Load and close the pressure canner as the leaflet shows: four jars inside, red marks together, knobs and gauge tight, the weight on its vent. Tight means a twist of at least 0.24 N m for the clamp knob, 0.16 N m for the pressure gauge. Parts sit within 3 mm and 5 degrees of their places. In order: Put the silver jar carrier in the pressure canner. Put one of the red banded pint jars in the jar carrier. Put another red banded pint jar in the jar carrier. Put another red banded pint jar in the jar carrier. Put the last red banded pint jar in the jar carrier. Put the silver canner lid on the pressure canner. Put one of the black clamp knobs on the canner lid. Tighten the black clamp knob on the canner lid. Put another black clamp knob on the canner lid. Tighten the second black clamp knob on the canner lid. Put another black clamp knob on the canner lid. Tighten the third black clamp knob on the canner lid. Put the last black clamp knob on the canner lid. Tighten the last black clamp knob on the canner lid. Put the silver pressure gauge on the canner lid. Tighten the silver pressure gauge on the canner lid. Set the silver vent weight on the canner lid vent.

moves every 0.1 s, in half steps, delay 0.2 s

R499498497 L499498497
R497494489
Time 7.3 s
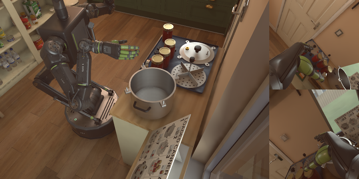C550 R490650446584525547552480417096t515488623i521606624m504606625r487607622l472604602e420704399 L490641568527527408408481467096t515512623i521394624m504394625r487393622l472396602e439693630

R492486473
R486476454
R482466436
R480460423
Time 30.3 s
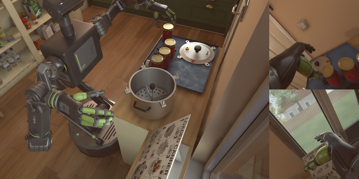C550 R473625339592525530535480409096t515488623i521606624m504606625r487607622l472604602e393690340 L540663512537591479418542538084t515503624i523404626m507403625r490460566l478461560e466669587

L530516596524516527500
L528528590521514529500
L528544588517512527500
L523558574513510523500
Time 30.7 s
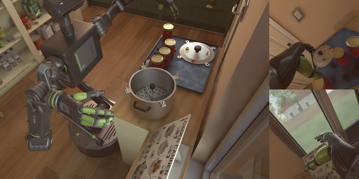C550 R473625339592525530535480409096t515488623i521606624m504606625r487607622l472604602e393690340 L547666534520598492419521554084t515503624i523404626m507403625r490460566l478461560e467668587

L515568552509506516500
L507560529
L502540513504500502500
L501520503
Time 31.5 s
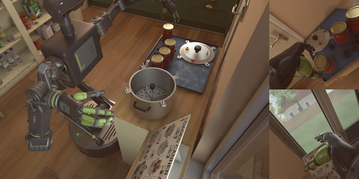C550 R473625339592525530535480409096t515488623i521606624m504606625r487607622l472604602e393690340 L552684552501600501421500561084t515503624i523404626m507403625r490460566l478461560e468666586

hold
L500498496
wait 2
L499498497
hold
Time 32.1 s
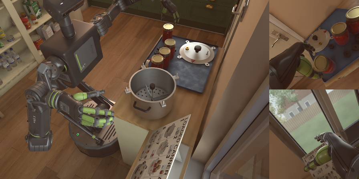C550 R473625339592525530535480409096t515488623i521606624m504606625r487607622l472604602e393690340 L552684552501600501421500561084t515503624i523404626m507403625r490460566l478461560e468666586

hold
L498510499
L499526497
L501538498e487512502
L501542498
L498536499
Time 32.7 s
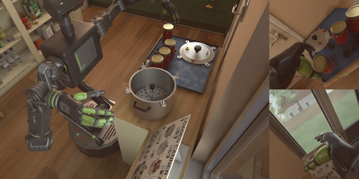C550 R473625339592525530535480409096t515488623i521606624m504606625r487607622l472604602e393690340 L552687551501600501421500561084t515503624i523404626m507403625r490460566l478461560e467667587

L498526499
L500516500
L500512500
L499508497
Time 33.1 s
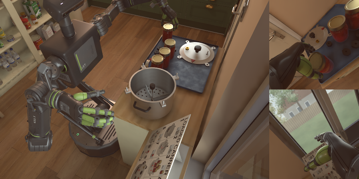C550 R473625340592525530535480409096t515488623i521606624m504606625r487607622l472604602e393690340 L552695551501600501421500561084t515503624i523404626m507403625r490460566l478461560e465668587

L499502497
hold
hold
Lt500494500i500504500m500505500
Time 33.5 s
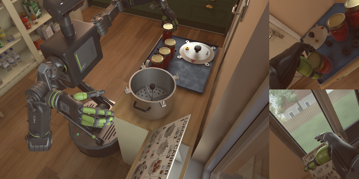C550 R473625339592525530535480409096t515488623i521606624m504606625r487607622l472604602e393690340 L553697551501600501421500561084t515503624i523404626m507403625r490460566l478461560e464669588

hold
Lt500494500i500504500m500505500
Lt500495500i500504500m500505500
Lt500499500m500505500
Li500504500m500505500
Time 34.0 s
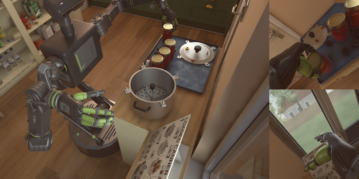C550 R473625340592525530535480409096t515488623i521606624m504606625r487607622l472604602e393690340 L552697551501600501421500561074t515497624i523408626m507409625r490460566l478461560e464669588

Li500504500m500505500
Lm499500500
Li500504500m500499500
Li500504500
Lt500492501i500502500m500503500
L500496500t501477500i500508500m500511499r500500498l501500498
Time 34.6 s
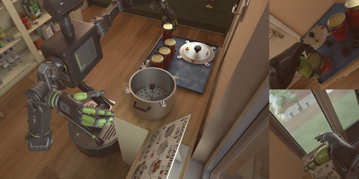C550 R473625339592525530535480409096t515488623i521606624m504606625r487607622l472604602e393690340 L553697551501600501421500561069t515498624i523414626m506412625r490460566l478461560e464669588

L498488499t502463496i499516499m500517497r500500497
L498476499t502460493i499519498m499519496l501500497
L498448495498500499500r500500497
L497424489i498520498r500500497l501500497
L495402477r500500497
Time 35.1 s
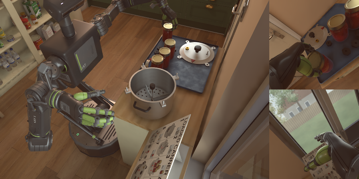C550 R473625340592525530535480409096t515488623i521606624m504606625r487607622l472604602e393690340 L552694552500600501421500561065t516494625i524414626m506414625r490460563l479461557e465668588

L490394465m500520496r500500497l500500498
L486400447t501463493r500499497l500500498
L483414431
L481426417r500499498l500499498
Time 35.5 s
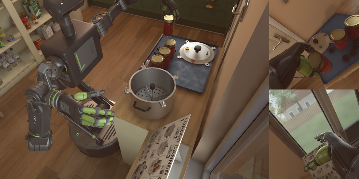C550 R473625340592525530535480409096t515488623i521606624m504606625r487607622l472604602e393690340 L551675546501600501421500561065t516494625i524414626m506414625r490460560l479461554e471665585

L479438409
L477450403
L475460400r499499499l500499499e535472473
L475466400e536470472
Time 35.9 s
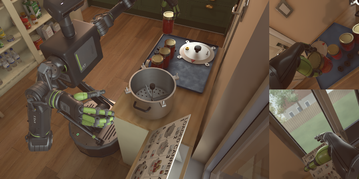C550 R473625340592525530535480409096t515488623i521606624m504606625r487607622l472604602e393690340 L547661528501600501421500561065t515494625i524414626m506414625r490459557l479460552e480660580

L474468397500502500500e539468466
L475474395r500499499l500499499e539464462
L475474395
L474472397
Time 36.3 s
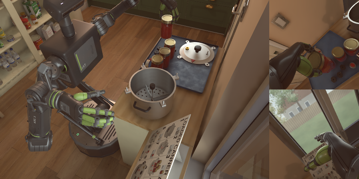C550 R473625339592525530535480409096t515488623i521606624m504606625r487607622l472604602e393690340 L541655506501600502421500562065t515494625i524414626m506414625r490458557l478459551e488654574

L473472399
L475472400
L474472397
L474472397e530454428
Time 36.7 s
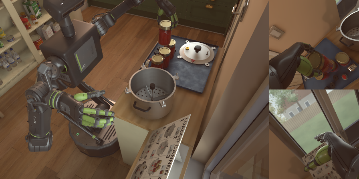C550 R473625339592525530535480409096t515488623i521606624m504606625r487607622l472604602e393690340 L536651484501600502421499562065t515494625i524414626m506414625r490457556l478458551e497645563

L474472397e525454425
L473474399e521458423
L472476401e517460418
L475480400e513464414
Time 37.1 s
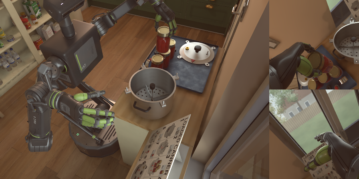C550 R473625339592525530535480409096t515488623i521606624m504606625r487607622l472604602e393690340 L531647464501600502421499562065t515494625i524414626m506414625r490457556l478458551e504636546

L475486400e509468412
L474500402e505478419
L476514410e503486422
L482528436e505500448
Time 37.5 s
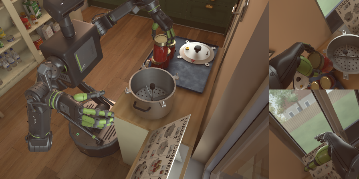C550 R473625339592525530535480409096t515488623i521606624m504606625r487607622l472604602e393690340 L524644439501600502421499562065t515494625i524414626m506414625r490457556l478458551e507628528

L490534465e507510474
L495528488e507512492
L497518501e504510500
L498504504e502504501
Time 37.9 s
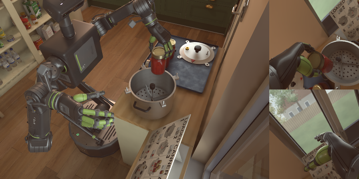C550 R473625339592525530535481409096t515488623i521606624m504606625r487607622l472604602e393690340 L521652426501600502421499562065t515494625i524414626m506414625r490457556l478458551e508627516

L498498504
hold
hold
hold
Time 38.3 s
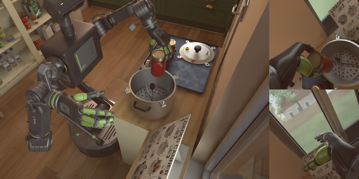C550 R473625339592525530535480409096t515488623i521606624m504606625r487607622l472604602e393690340 L521654426501600502421500562065t515494625i524414626m506414625r490457556l478458551e509628516

hold
hold
L499494506
hold
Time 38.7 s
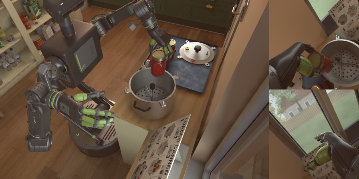C550 R473625339592525530535480409096t515488623i521606624m504606625r487607622l472604602e393690340 L521654426501600501421500562065t515494625i524414626m506414625r490457556l478458551e509629516

L497494505
hold
L498494504
L498504504
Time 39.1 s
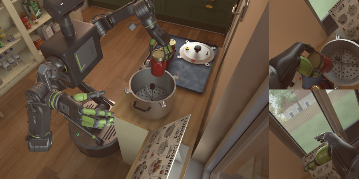C550 R473625339592525530535480409096t515488623i521606624m504606625r487607622l472604602e393690340 L521654427501600502421500562065t515494625i524414626m506414625r490457556l478458551e509629516

L496528503500502500500
L497556501
L499580502e515534510
L499592502i498520498m501519496r500499500e515538510
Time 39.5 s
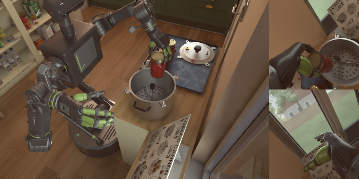C550 R473625339592525530535480409096t515488623i521606624m504606625r487607622l472604602e393690340 L520659427501600502422499562065t515494625i524415626m506414625r490457556l478458551e510630517

L498596504e515542510
L498590504e514542508
L498576504e512536504
L498560504e508528502
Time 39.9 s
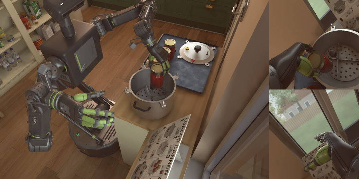C550 R473625339592525530535480409096t515488623i521606624m504606625r487607622l472604602e393690340 L520680427500600501422499563065t515494625i524415626m507414625r490457556l478458551e513639519

L498542504e505522498
L498528504e504518500
L499516502e502506501
L499508502
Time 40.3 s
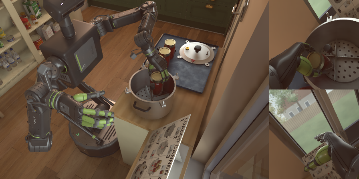C550 R473625339592525530535480409096t515488623i521606624m504606625r487607622l472604602e393690340 L520693427500600501422499563065t515494625i524415626m507414625r490457556l478458551e515646519

hold
hold
hold
hold
hold
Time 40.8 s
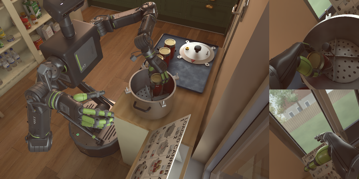C550 R473625339592525530535480409096t515488623i521606624m504606625r487607622l472604602e393690340 L520695427500600501422499563065t515494625i524415626m507414625r490457556l478458551e516647519

L499496502
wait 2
L499498502t502468495i498517498m500516497
Lt501486500i499507500m500507500
Lt500501500i500499500m500499500
L498498504t500503500i500497500m500497500
Lt500504500i500495500m500495500
Lt500508500i500490500m500490500r500502503l500501503
Lt500506500i500492500m500492500r500501503
Lt500503500m500496500r500502506l501502506
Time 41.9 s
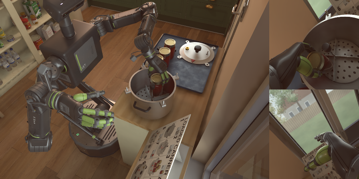C550 R473625339592525530535480409096t515488623i521606624m504606625r487607622l472604602e393690340 L520695427500600501422500563072t515498625i524411626m507411626r490457556l478458551e516647519

Ll500501504
Ll500500503
Lr500500502l500500502
Lr500500502
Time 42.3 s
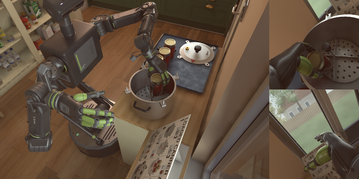C550 R473625339592525530535480409096t515488623i521606624m504606625r487607622l472604602e393690340 L520695427500600501422499563085t515503625i524404626m507403626r490459562l478460556e516647519

Lr500500502
Lr500500502l501500501
L499482502
L500462504
L504438518l500501501
L510422537r500501501
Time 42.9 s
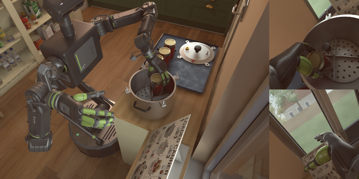C550 R473625339592525530535480409096t515488623i521606624m504606625r487607622l472604602e393690340 L520694427500600501422499563085t515503625i524404626m507403626r490459565l479460559e515646519

L519426561496502500500
L526444582492506498500
L527464589489516492500e474516607
L524480586484524487500
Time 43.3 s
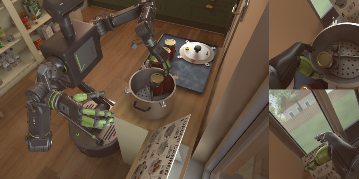C550 R473625339592525530535480409096t515488623i521606624m504606625r487607622l472604602e393690340 L523680433501600500422500563085t515503625i524403626m507403626r490460566l478461560e513642527

L523490579484526484500
L521496575484528482500
L521500575489530483500
L523502579495530484500
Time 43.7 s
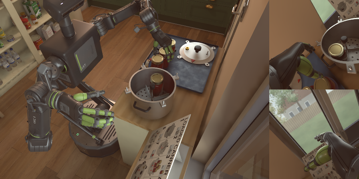C550 R473625339592525530535480409096t515488623i521606624m504606625r487607622l472604602e393690340 L529675451508599489433514573085t515503625i524403626m507403626r490460566l478461560e506648550

L525502580503532486500
L525504580508532489500
L526506578513532493500
L527506576518532501500
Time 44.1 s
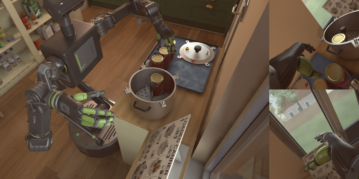C550 R473625339592525530535480409096t515488623i521606624m504606625r487607622l472604602e393690340 L535675467516597481454524586085t515503625i524403626m507403626r490460566l478461560e495657567

L525506571519532506500
L525506568520530509500
L525510571518528512500
L526512573516526516500e511490488
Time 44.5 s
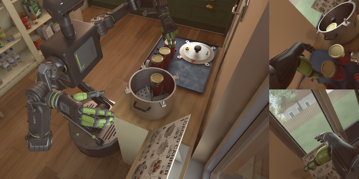C550 R473625339592525530535480409096t515488623i521606624m504606625r487607622l472604602e393690340 L541677483513598488476514596085t515503625i524403626m507403626r490460566l478461560e491659572

L525518575513520514500
L524522570508512507500
L516524550
L508518527502500501500
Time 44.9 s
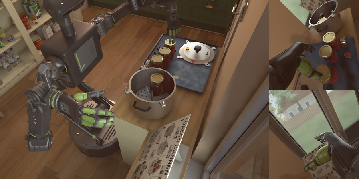C550 R473625339592525530535480409096t515488623i521606624m504606625r487607622l472604602e393690340 L547679499502600499494502600085t515503625i524403626m507403626r490460566l478461560e493658570

L501512510
hold
hold
hold
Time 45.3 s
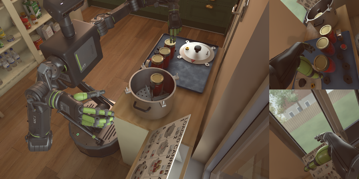C550 R473625339592525530535480409096t515488623i521606624m504606625r487607622l472604602e393690340 L549684507501600500496500600085t515503625i524403626m507403626r490460566l478461560e492659571

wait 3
L499498497
hold
L498498499
hold
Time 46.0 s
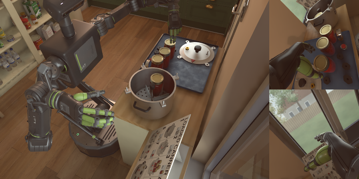C550 R473625339592525530535480409096t515488623i521606624m504606625r487607622l472604602e393690340 L549684506501600500496500600085t515503625i524403626m507403626r490460566l478461560e492659571

L497498501
L497510501
L497524501
L497536501
L497542501
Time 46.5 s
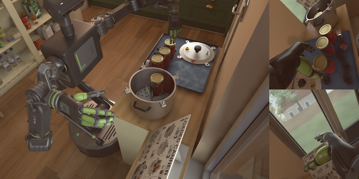C550 R473625339592525530535480409096t515488623i521606624m504606625r487607622l472604602e393690340 L549686506501600500496500600085t515503625i524403626m507403626r490460566l478461560e492660571

L498538499
L498526499
L498518499
L500514500
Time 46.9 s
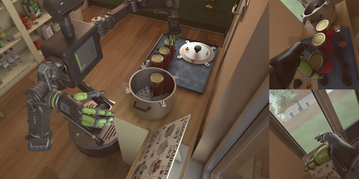C550 R473625339592525530535480409096t515488623i521606624m504606625r487607622l472604602e393690340 L549694506501600500496500600085t515503625i524403626m507403626r490460566l478461560e490662573

hold
hold
L497498501
hold
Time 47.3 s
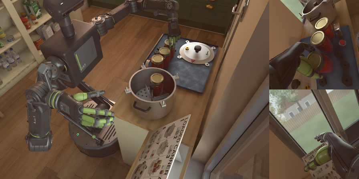C550 R473625339592525530535480409096t515488623i521606624m504606625r487607622l472604602e393690340 L549697506501600500496500600085t515503625i524403626m507403626r490460566l478461560e490662573

Lt500498500i500502500m500503500
Lt500496500i500504500m500504500
Lm500504500
Lt500497500i500503500m500504500
Lt500497500i500503500m500505500
Lt500497500i500503500m500505500
Lt500497500i500503500m500505500
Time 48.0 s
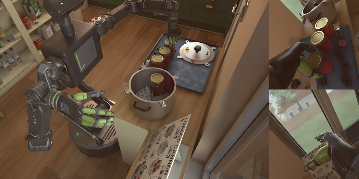C550 R473625339592525530535480409096t515488623i521606624m504606625r487607622l472604602e393690340 L549697506501600500496500600076t515499625i524408626m507408626r490460566l478461560e490662573

Lt500497500i500503500m500505500
Lt500497500i500503500m500500499
Lt500502500i500503500
Lt500491500i500503500m500505499r500500499l501500499
Lt501476499i499510500m499513499r500500497l501499498
Lt502462494i499518499m499519497l501500497
L498490499t502463494i499519499r500500497l501500497
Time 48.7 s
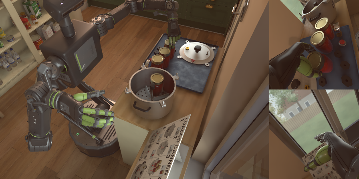C550 R473625339592525530535480409096t515488623i521606624m504606625r487607622l472604602e393690340 L549697506501600500496500600069t515496625i524412626m507413625r490460566l479461560e490662573

L498480499t503462493i498520498m500520496r500500497l500500497
L498456499i498520498r500500497
L498430499r500500497l500500498
L495404497498502499500r500500497l501499498
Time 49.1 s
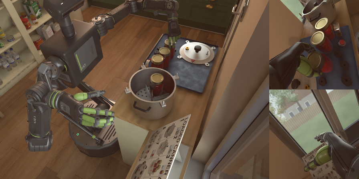C550 R473625339592525530535480409096t515488623i521606624m504606625r487607622l472604602e393690340 L549696506500600500496500600064t515493625i524413626m506415625r490460562l479461556e490662573

L491392495500504500500e521472477
L489388487500506500500t502462493r500499498l500499498e524464472
L485392478500508500500e524462468
L478398465500510500500e524462465
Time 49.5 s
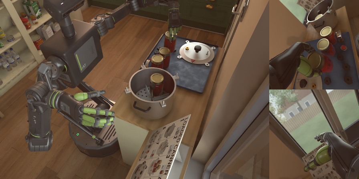C550 R473625339592525530535480409096t515488623i521606624m504606625r487607622l472604602e393690340 L549679506501600500497500600064t516493625i524413626m506415625r490460559l479460553e493658570

L470404454500510500500r499499499l500499499
L464414440500510500500
L458428430500510500500
L453444420500510500500t501462493r500499499
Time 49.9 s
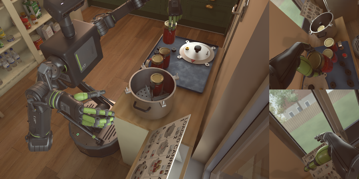C550 R473625339592525530535480409096t515488623i521606624m504606625r487607622l472604602e393690340 L545658499501600500504500600064t516493625i524413626m506415625r490459557l479459552e499650562

L451458414500510500500e517472459
L448470411500510500500e515472460
L447478412500510500500e516478458
L447482410500510500500e516480454
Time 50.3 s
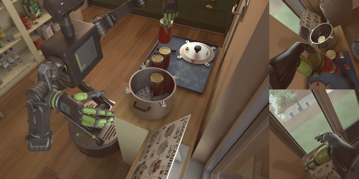C550 R473625339592525530535480409096t515488623i521606624m504606625r487607622l472604602e393690340 L535646482501600500511500599064t515493625i524413626m506415625r490458556l478458551e503643553

L447484410498510499500e516478450
L448484411498510499500e512476448
L448484411500510500500e511474442
L447488410500510500500e511478438
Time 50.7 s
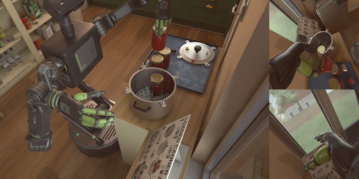C550 R473625339592525530535480409096t515488623i521606624m504606625r487607622l472604602e393690340 L525644465501600501518499598064t515493625i524413626m506415625r490458556l478458551e507638543

L447490410498508499500e508478434
L447494412498508499500e505480432
L447498412500508500500e503482431
L450510416499508502500e502488433
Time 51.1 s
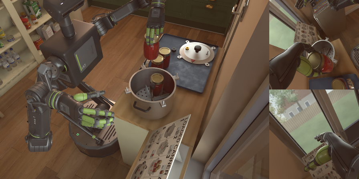C550 R473625339592525530535480409096t515488623i521606624m504606625r487607622l472604602e393690340 L512642443501600501526499597064t515493625i524413626m506415625r490458556l478458551e509633529

L454524421e502496442
L467534443498502499500e503506461
L479536471e505512482
L490532490e506514497
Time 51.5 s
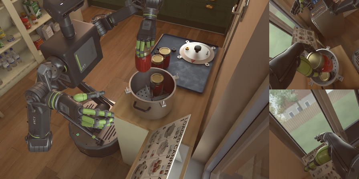C550 R473625339592525530535480409096t515488623i521606624m504606625r487607622l472604602e393690340 L501646424500600501531499595064t515493625i524413626m506415625r490458556l478458551e510630514

L496520498e504510500
L499508502500500500500e502504501
hold
L498494504
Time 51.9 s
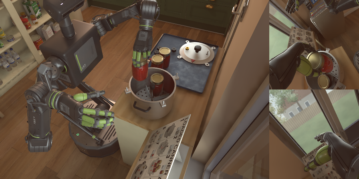C550 R473625339592525530535480409096t515488623i521606624m504606625r487607622l472604602e393690340 L498653419501600500531499595064t515493625i524413626m506415625r490458556l478458551e511632512

hold
hold
hold
hold
